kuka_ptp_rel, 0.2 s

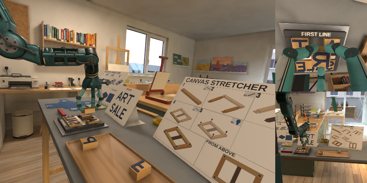R joints -23 16 79 33 -85 101, 445 203 84, 7 -8 -99, 18 -98 10, 42, tips 0 -17 153, 15 8 152, -47 27 153. Torso joints 834. Base. Camera 635 -498 271, 4 99 -14, 100 -3 7

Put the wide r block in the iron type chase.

PTP_REL {A1 -0.47, A2 -0.47, A3 0.54, A4 -0.03, A5 1.57, A6 1.53}
GRIP(26.6)
